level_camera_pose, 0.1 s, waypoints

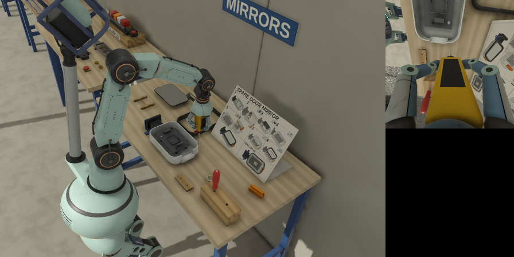R 59 1009 1191, -2 100 4, 98 1 19, 37, tips 0 -27 146, 26 16 146, -16 14 145. Base. Camera 1241, 2 65 76, 100 -2 0
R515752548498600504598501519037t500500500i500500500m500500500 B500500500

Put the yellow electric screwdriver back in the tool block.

R519752541498600503598501522022t500535479i459473469m536476466
